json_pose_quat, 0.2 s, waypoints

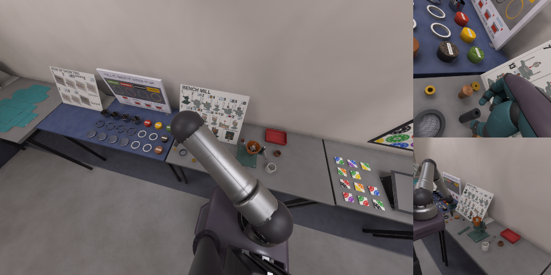R 443 439 874, 2 2 -100, 69 72 3, 16, tips 15 25 125, 15 68 126, 7 43 74, -10 40 66, -22 39 59. Base. Camera 8 175 1716, 50 13 -85, 26 -97 0
{"arm": {"position": [0.443, 0.439, 0.874], "rotation": [0.005, 0.374, 0.927, 0.015], "gripper": 0.016, "thumb": [0.015, 0.025, 0.125], "index": [0.015, 0.068, 0.126], "middle": [0.007, 0.043, 0.074], "ring": [-0.010, 0.040, 0.066], "little": [-0.022, 0.039, 0.059]}, "base": [0.000, 0.000, 0.000]}

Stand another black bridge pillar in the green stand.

{"arm": {"position": [0.442, 0.440, 0.860], "rotation": [0.006, 0.375, 0.927, 0.015], "index": [0.015, 0.069, 0.126], "little": [-0.021, 0.039, 0.059]}}
